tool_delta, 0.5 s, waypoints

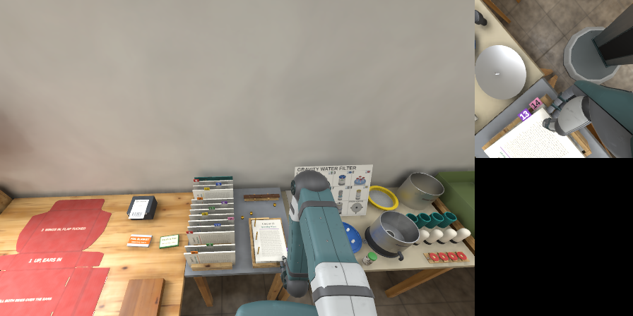R 207 972 342, -9 44 89, 14 89 -43, 12, tips 16 34 124, 21 62 126, 4 59 125. Base. Camera 1028, 0 70 72, 100 0 0

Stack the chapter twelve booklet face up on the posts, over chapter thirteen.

R498507474487499501502t500500500i500500499m500502500 B500500500
